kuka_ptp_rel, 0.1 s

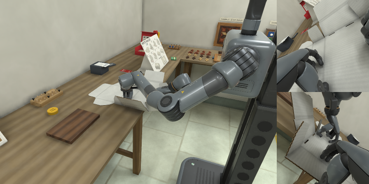R joints 0 13 -57 115 -33 -79 59, 428 10 797, 17 0 -99, 99 -1 17, 71, tips 17 -5 123, 27 82 125, 6 84 124, -15 79 121. L joints 42 31 -47 85 65 -58 -24, 607 31 783, 0 0 -100, -40 92 0, 29, tips 18 -16 108, 27 -79 109, 6 -44 75, -13 -40 67. Torso joints 624. Base. Camera 181 955 1395, 32 -82 -47, -93 -38 2

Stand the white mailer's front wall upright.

R: PTP_REL {A1 1.33, A2 -0.24, A3 0.60, A4 0.13, A5 2.74, A6 -1.94, A7 -0.87}
R: GRIP(56.0)
R: SET_index({index_x -0.1, index_y -1.1, index_z 0.0})
R: SET_middle({middle_x 0.0, middle_y -1.7, middle_z 0.1})
R: SET_ring({ring_x 0.1, ring_y -1.5, ring_z 0.0})
L: GRIP(37.3)
